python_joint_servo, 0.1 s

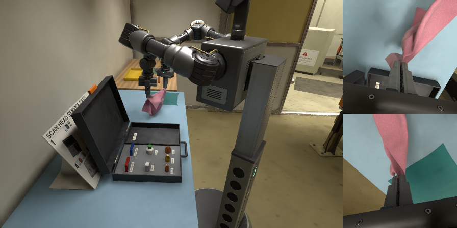R joints 103 14 -119 89 -65 13 66, 562 -142 168, 0 0 -100, 99 15 0, 2. L joints 104 5 -119 90 -63 14 122, 536 67 171, 0 0 -100, -80 -60 0, 3. Torso joints 850. Base. Camera -294 965 697, 51 -72 -47, -80 -60 3
right.servo_j([1.793, 0.245, -2.072, 1.550, -1.129, 0.220, 1.146])
right.gripper.move(0.002)
left.servo_j([1.813, 0.086, -2.072, 1.568, -1.091, 0.239, 2.121])
left.gripper.move(0.003)
torso.move(0.850)
base.move(0.000, 0.000, 0.000)

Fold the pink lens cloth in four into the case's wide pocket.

right.servo_j([1.745, 0.283, -2.070, 1.672, -1.109, 0.124, 1.221])
right.gripper.move(0.000)
left.servo_j([1.761, 0.093, -2.064, 1.676, -1.076, 0.141, 2.211])
left.gripper.move(0.005)
